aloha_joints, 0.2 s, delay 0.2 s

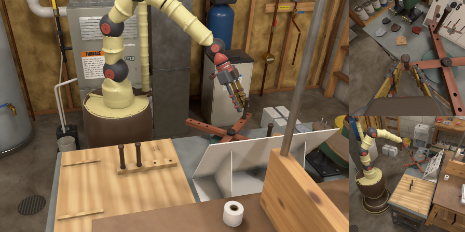R joints -38 0 29 97 -18 23 29, 561 378 118, 48 22 -85, 41 -91 -1, 36. Torso joints 38. Base. Camera 1447 -495 793, -73 44 -52, 51 86 1
[-0.671, 0.000, 0.508, 1.698, -0.322, 0.403, 0.510, 0.27, 0.038, 0.000, 0.000, 0.000]

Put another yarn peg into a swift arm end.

[-0.642, -0.137, 0.512, 1.826, -0.337, 0.412, 0.535, 0.27, 0.042, 0.000, 0.000, 0.000]
